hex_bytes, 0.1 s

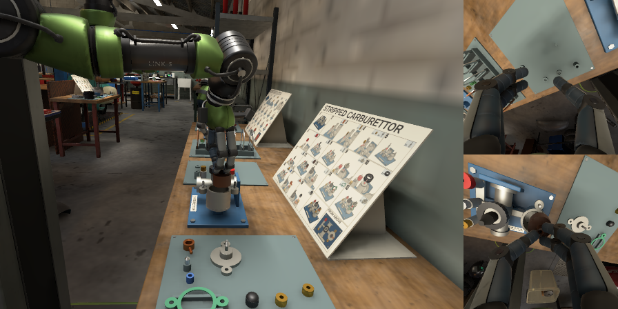R -16 201 576, 7 99 -8, 46 -10 -88, 2, tips 0 -11 145, 12 10 147, -12 4 145. L -51 186 878, 14 97 19, -56 24 -79, 40, tips 0 29 146, 12 -28 146, -12 -28 146. Base. Camera 331, 2 28 96, 100 -6 0

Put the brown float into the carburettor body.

7FA7F88257E77FE7EDFFF800800800800800800800800800800800800800800800AE7800800800800800800800800800800800800
